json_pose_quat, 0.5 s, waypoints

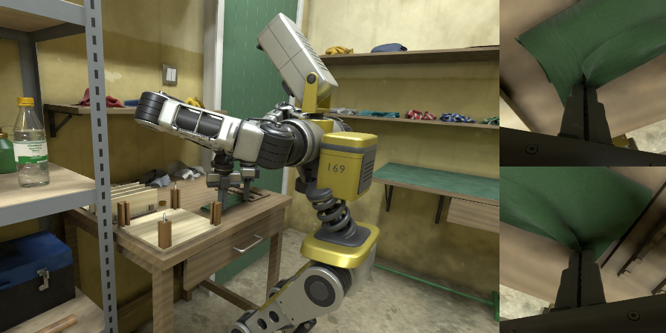R 312 -50 830, -1 0 -100, 65 -76 -1, 1. L 311 88 829, 0 0 -100, -64 -77 0, 2. Base. Camera -298 791 1182, 57 -79 -22, -80 -59 6
{"right": {"position": [0.312, -0.050, 0.830], "rotation": [0.001, -0.938, -0.347, 0.004], "gripper": 0.001}, "left": {"position": [0.311, 0.088, 0.829], "rotation": [0.000, 0.941, -0.340, -0.002], "gripper": 0.002}, "base": [0.000, 0.000, 0.000]}

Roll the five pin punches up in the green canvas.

{"right": {"position": [0.311, -0.050, 0.824], "gripper": 0.000}, "left": {"position": [0.311, 0.088, 0.823], "gripper": 0.000}}
